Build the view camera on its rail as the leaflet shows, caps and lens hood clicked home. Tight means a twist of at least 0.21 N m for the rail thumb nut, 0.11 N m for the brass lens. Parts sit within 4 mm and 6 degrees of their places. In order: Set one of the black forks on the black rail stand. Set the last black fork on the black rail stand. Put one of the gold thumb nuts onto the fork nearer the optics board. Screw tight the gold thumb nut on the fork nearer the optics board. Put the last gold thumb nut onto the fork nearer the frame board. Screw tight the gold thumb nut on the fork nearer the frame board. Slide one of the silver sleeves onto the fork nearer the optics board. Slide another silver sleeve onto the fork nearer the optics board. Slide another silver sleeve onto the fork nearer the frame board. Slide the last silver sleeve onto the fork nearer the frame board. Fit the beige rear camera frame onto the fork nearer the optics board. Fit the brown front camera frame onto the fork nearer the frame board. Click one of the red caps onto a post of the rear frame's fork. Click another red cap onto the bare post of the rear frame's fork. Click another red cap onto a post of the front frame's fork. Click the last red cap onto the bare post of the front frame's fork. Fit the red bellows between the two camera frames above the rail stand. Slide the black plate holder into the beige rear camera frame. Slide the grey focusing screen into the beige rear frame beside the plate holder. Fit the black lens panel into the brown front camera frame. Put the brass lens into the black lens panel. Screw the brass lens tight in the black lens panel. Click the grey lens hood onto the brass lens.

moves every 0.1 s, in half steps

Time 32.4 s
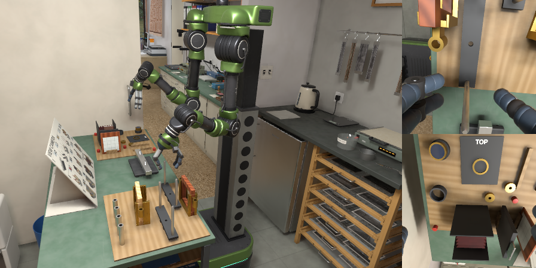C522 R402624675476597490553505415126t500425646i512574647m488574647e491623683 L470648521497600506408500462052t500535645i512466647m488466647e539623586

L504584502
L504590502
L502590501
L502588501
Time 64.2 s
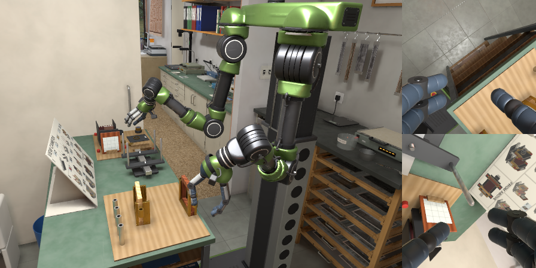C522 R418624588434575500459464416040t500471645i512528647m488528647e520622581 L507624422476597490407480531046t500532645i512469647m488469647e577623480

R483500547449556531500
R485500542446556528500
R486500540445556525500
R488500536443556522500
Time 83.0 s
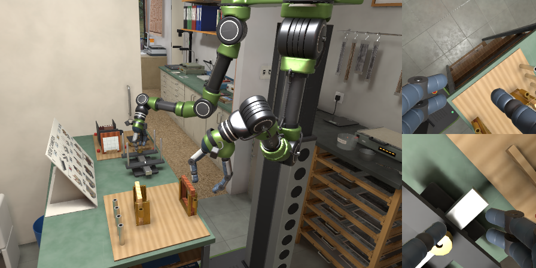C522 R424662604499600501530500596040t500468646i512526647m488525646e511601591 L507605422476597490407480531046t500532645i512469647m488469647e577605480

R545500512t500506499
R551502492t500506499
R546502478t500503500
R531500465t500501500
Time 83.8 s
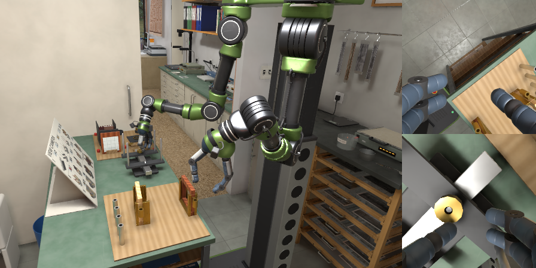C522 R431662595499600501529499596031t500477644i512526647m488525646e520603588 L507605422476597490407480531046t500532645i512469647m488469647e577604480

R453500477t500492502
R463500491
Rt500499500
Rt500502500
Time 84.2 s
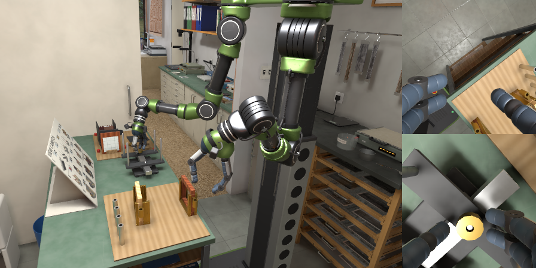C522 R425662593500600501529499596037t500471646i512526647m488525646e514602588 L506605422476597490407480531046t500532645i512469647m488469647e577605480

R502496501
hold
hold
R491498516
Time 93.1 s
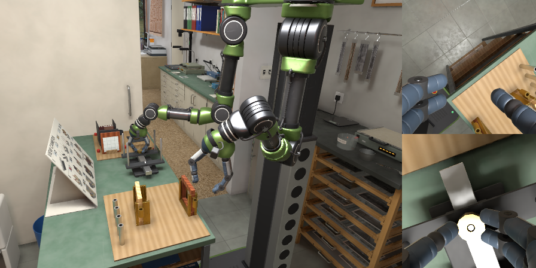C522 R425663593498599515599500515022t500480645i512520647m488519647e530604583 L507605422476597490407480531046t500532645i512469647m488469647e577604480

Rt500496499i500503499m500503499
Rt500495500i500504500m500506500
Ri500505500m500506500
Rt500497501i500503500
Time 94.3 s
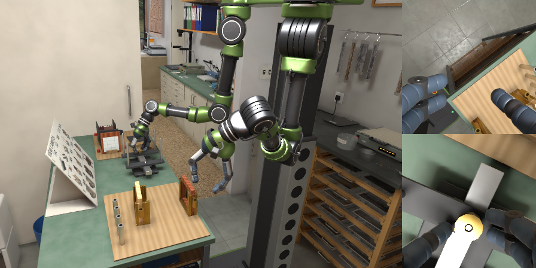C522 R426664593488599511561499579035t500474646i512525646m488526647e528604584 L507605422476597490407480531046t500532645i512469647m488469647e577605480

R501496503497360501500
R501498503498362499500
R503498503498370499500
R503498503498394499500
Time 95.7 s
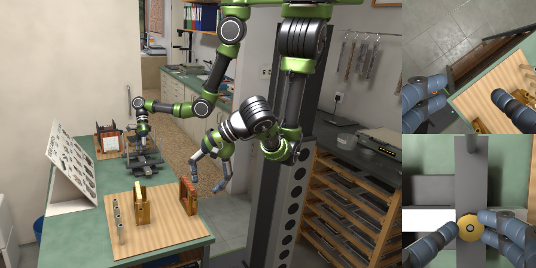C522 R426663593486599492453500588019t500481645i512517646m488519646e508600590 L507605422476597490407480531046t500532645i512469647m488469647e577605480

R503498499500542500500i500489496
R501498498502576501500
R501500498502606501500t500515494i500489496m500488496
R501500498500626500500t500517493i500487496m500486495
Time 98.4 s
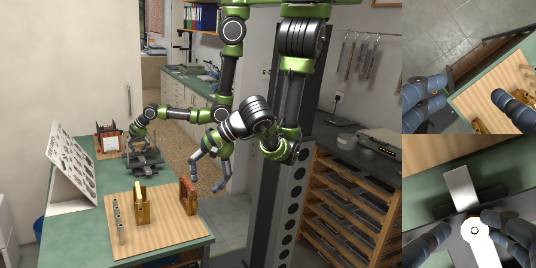C522 R424663594497599515599501514034t500473645i512520645m488529647e530604583 L506605423476597490407480531046t500532645i512469647m488469647e577605480

R505498498500494500500i500509501
R503500503500480500500i500496500
R502502505500460500500i500490500
R503502503501432498500
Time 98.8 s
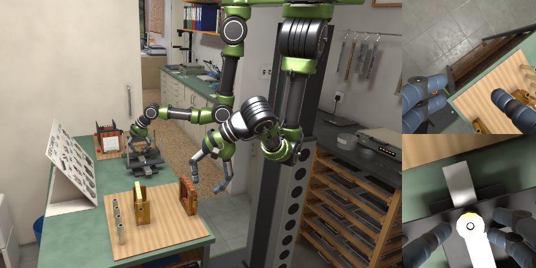C522 R425663593496599515597500524038t500473645i512531647m488526647e531604583 L507605422476597490407480531046t500532645i512469647m488469647e577605480

R504500502500422500500
R503498499499428502500
R503496499499448502500i500499500
hold
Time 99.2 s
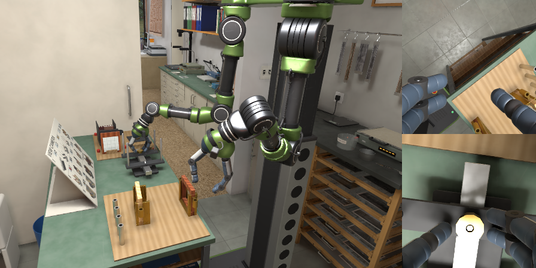C522 R425663593491599513581500558036t500473645i512526647m488526647e530604583 L507605422476597490407480531046t500532645i512469647m488469647e577605480

R500498500
hold
hold
hold
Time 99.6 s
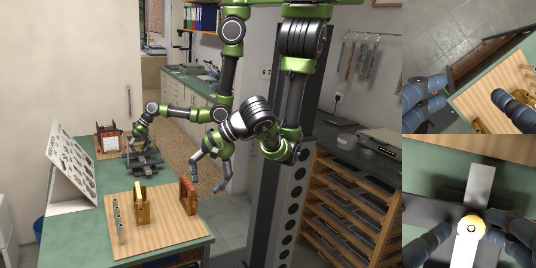C522 R425663593490599512576500564035t500473645i512526647m488526647e530604584 L507605422476597490407480531046t500532645i512469647m488469647e577605480

hold
hold
R504498502
R506498502
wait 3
R500502500498500499500
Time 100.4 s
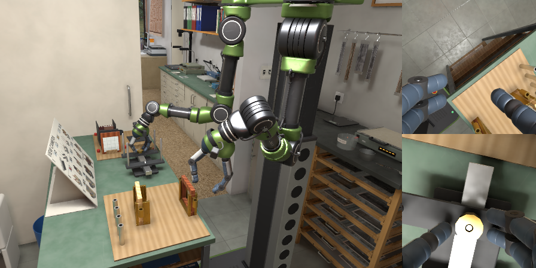C522 R426663593490599512576500564035t500473645i512526647m488526647e530604584 L507605422476597490407480531046t500532645i512469647m488469647e577605480

R500504500t500504500i500496500m500496500
Rt500508500i500493500m500493500
Rt500505499i500496499m500496499
R502500501501500498500t500512496i500490497m500490497
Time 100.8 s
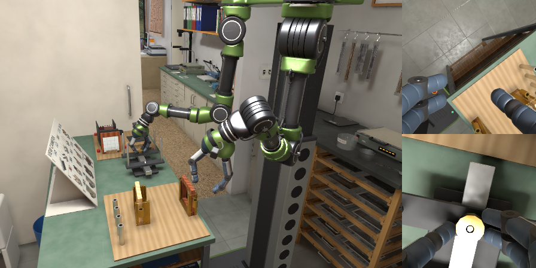C522 R425664593490599511576500564026t500478645i512521647m488521646e530604584 L507605422476597490407480531046t500532645i512469647m488469647e577604480

Rt500519492i500485495m500485495
Rt500517493i500487496m500487496
R502498501500502500500t500515494i500490497
R502498501499512502500t500517494i500489497m500486496
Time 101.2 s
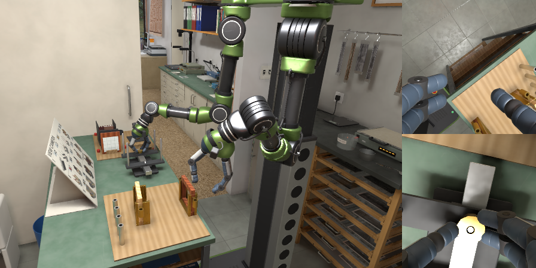C522 R425664593491599512577499564020t500481644i512517645m488519645e529604584 L507605422476597490407480531046t500532645i512469647m488469647e577605480

R502498501499528502500t500518493i500488496m500486495
R502498501500554500500m500485495
R500498500500572500500i500488496
R500498500500570500500
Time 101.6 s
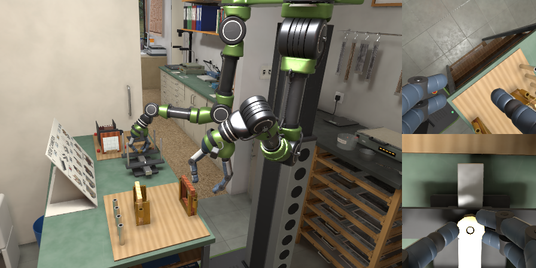C522 R425664593495599514590499543019t500481644i512515645m488519646e530604583 L507605422476597490407480531046t500532645i512469647m488469647e577605480

R501498498501556503500
R501498498501536503500
R503498497i500491497m500483494
hold
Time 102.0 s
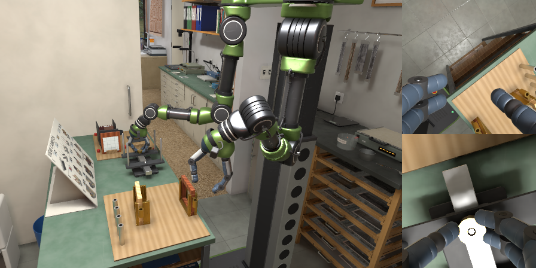C522 R425664594497599515598500519018t500482644i512514645m488520646e530604583 L507605422476597490407480532046t500532645i512469647m488469647e577605480

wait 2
Rt500513495i500494497m500486495
Rt500504499i500498499m500495499
Rt500499500i500501500m500501500
Rt500498500i500502500m500502500
Rt500497500i500504500m500503500
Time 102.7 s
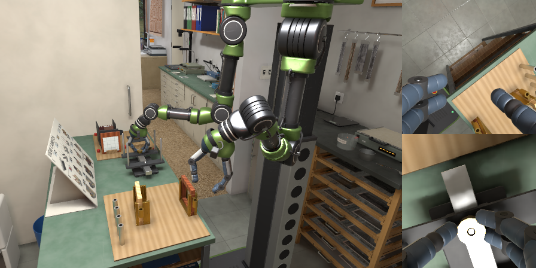C522 R425664594497599515598500518023t500479644i512516646m488522646e530604583 L507605422476597490407480531046t500532645i512469647m488469647e577604480

Rt500497500i500504500m500503500
hold
Rt500499500m500502500
R501496498t500501500m500502500
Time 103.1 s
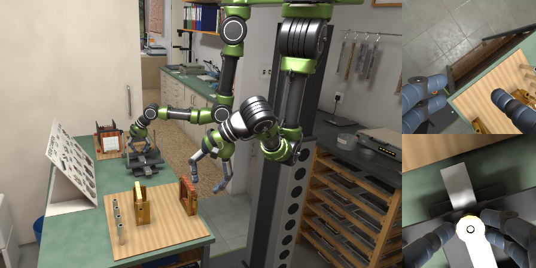C522 R425664593497599515598500518028t500477644i512520646m488524646e530604583 L507605422476597490407480531046t500532645i512469647m488469647e577605480

R501486498m500501500
R501472498m500499500
R499452502500498500500
R495440513500496500500t500499500i500503500m500499500
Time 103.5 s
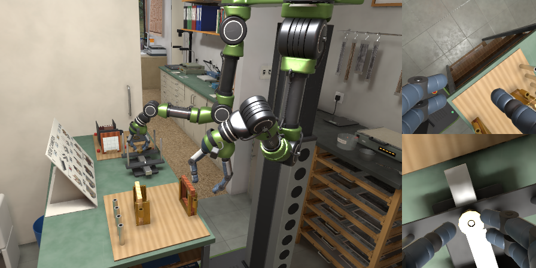C522 R425659593497599515598500518027t500478644i512520646m488524646e530604583 L507605422476597490407480531046t500532645i512469647m488469647e577605480

R479438546500492500500t500497500i500504500
R465446581498486499500t500494501i500507501m500504500
R452462614499480497500t500494501i500506501
R442478632500474500500
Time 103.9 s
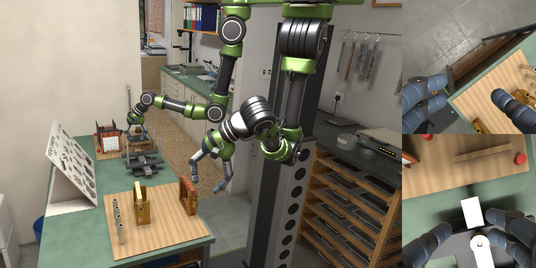C522 R419650607497599514596499527037t500473645i512526646m488527646e523604585 L507605422476597490407480531046t500532645i512469647m488469647e577605480

R438494643500472500500
R437506645500470500500
R441526640500470500500i500501500
R446546629501470503500
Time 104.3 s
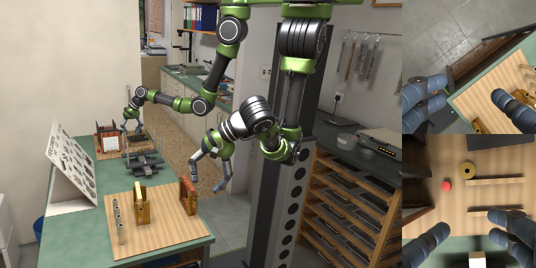C522 R409652628495599513591499541039t500471645i512528647m488528646e507599594 L507605422476597490407480531046t500532645i512469647m488469647e577605480

R459570602501476503500
R471580572501482503500
R486574540501488503500
R495554517
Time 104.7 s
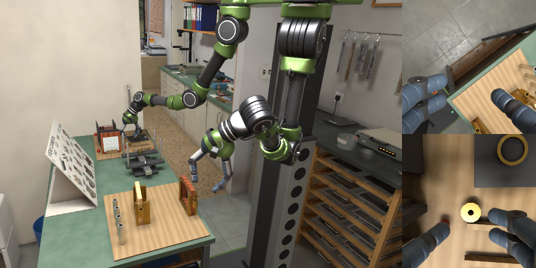C522 R402665643493599513585500552039t500471645i512528647m488528646e496593604 L507605423476597490407480531046t500532645i512469647m488469647e577605480

R500530504
R503512499500498500500
hold
hold
hold
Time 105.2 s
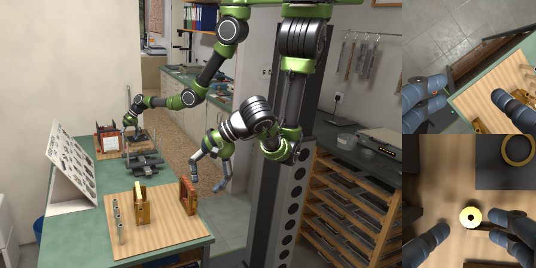C522 R402669643492599513584500554039t500471645i512528647m488528646e495592605 L507605422476597490407480531046t500532645i512469647m488469647e577605480

hold
hold
hold
R503496499
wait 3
R503498499500496500500
R503496499500490500500
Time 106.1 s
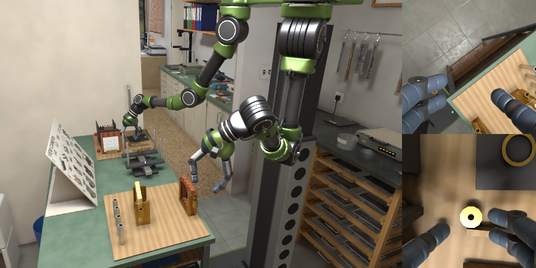C522 R402669643492599512584500555039t500471645i512528647m488528646e495592605 L507605422476597490407480531046t500532645i512469647m488469647e577605480

R503496499502482501500
R504496500502478501500t500502500i500497500m500497500
R504498500502478501500t500505499i500496499
R504498500499482502500t500502500i500497500
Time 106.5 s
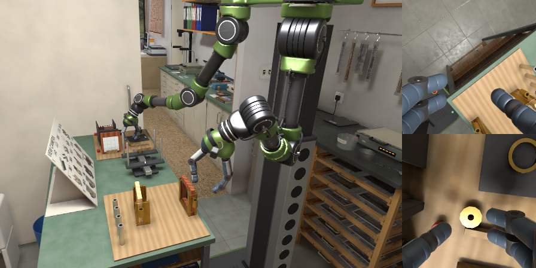C522 R402668643490599513577500563036t500473645i512526647m488526646e494591606 L507605422476597490407480531046t500532645i512469647m488469647e577605480

R504498500t500506499i500495499m500496499
R504498500500494500500t500512497i500490498m500491498
Rt500499501i500501501m500500501
Ri500503501m500502501
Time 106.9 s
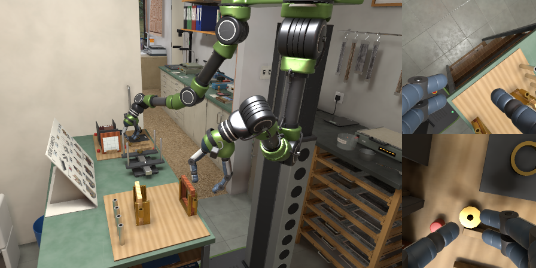C522 R402668643489599512574500567024t500480644i512521646m488522646e494591607 L507605422476597490407480531046t500532645i512469647m488469647e577605480

hold
hold
R503510499
R503520499498500499500
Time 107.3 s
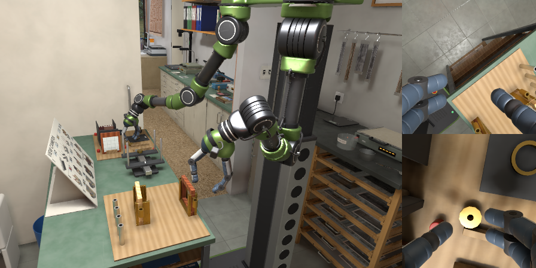C522 R402669643490599512574500567033t500474646i512525647m488524646e494591607 L507605422476597490407480531046t500532645i512469647m488469647e577605480

R502532501
R501536503
R501534503
R502526501t500505500i500496500m500496500
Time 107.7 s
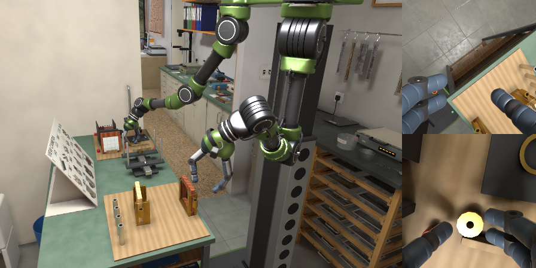C522 R402676643490599511574500567033t500474646i512525647m488525646e491589609 L507605422476597490407480531046t500532645i512469647m488469647e577605480

R503514499t500511500i500489500m500489500
R503506499t500504499i500497500m500498500
Rt500503500i500497500m500498500
Rt500503499i500498499m500498499
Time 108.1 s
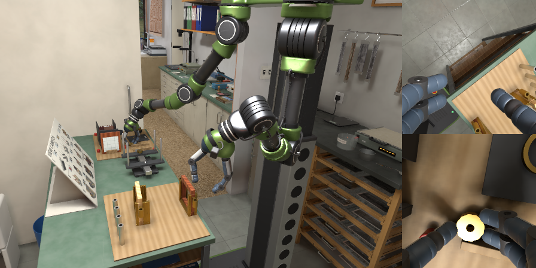C522 R402677643490599511574500567023t500480646i512519647m488520647e490588609 L507605422476597490407480531046t500532645i512469647m488469647e577604480

Rt500508498i500495499m500494499
Rt500511497i500492498m500492498
Rt500511496i500492497m500491497
hold
hold
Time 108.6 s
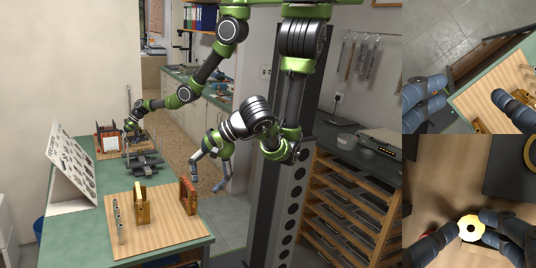C522 R402677643490599511574500567020t500482645i512518647m488519646e490588609 L507605422476597490407480531046t500532645i512469647m488469647e577605480

R503496499
R503484499i500492498
R503468499
R502438494500494500500
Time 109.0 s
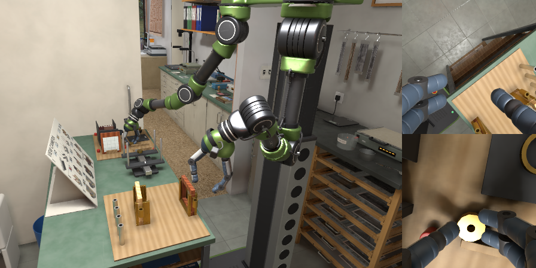C522 R402675644490599511574500567020t500482645i512518646m488519646e491589609 L507605422476597490407480531046t500532645i512469647m488469647e577605480

R508410486500484500500
R519388464500472500500
R530382437500462500500
R545400404500452500500
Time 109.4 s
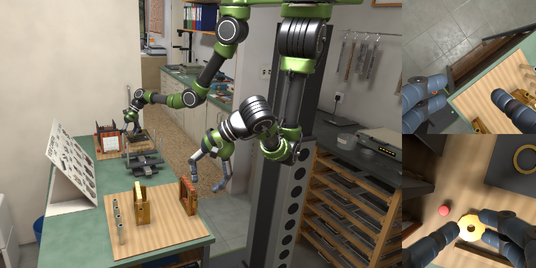C522 R404659639488599510564500577020t500482645i512518647m488519646e497593604 L507605422476597490407480531046t500532645i512469647m488469647e577605480

R556424382500444500500
R563454366498438499500
R566474358498434499500
R567488355498432499500
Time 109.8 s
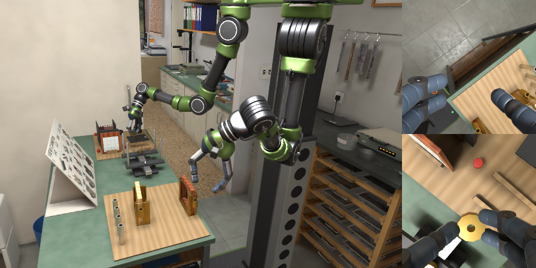C522 R412649620485599506539500592020t500482645i512518647m488519646e507599596 L507605422476597490407480531046t500532645i512469647m488469647e577605480

R567496355498432499500
R568500353498432499500
R568502353498434499500
R568506353498438499500
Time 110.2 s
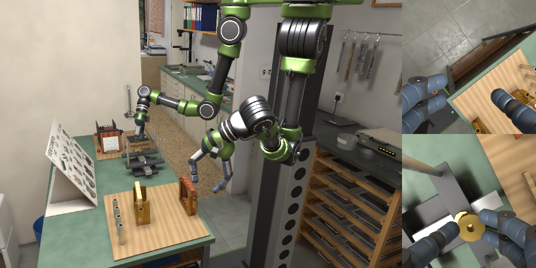C522 R423649596484599501501500600020t500482645i512518647m488519646e516602588 L507605422476597490407480531046t500532645i512469647m488469647e577605480

R566512358498444499500
R558526372498454499500
R550538393498464499500
R534542425498476499500
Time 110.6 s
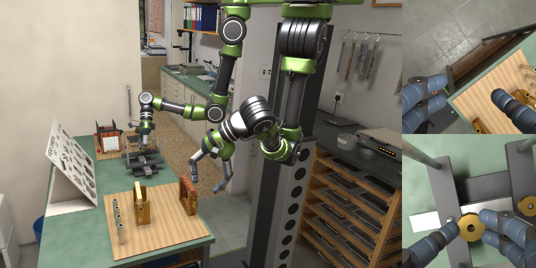C522 R435652571485599496468499595020t500482645i512518647m488519646e523604583 L507605422476597490407480531046t500532645i512469647m488469647e577605480

R521538459498486499500
R511524483
hold
R503502499
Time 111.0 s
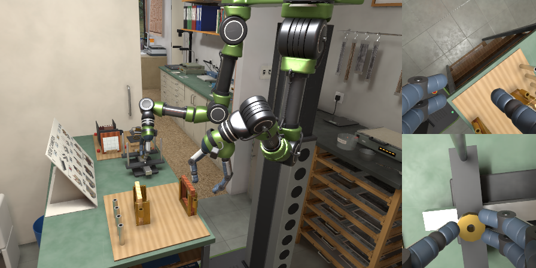C522 R437657565486599494463500593020t500482645i512518647m488519646e525604583 L507605422476597490407480531046t500532645i512469647m488469647e577605480

hold
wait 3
R501500503
hold
hold
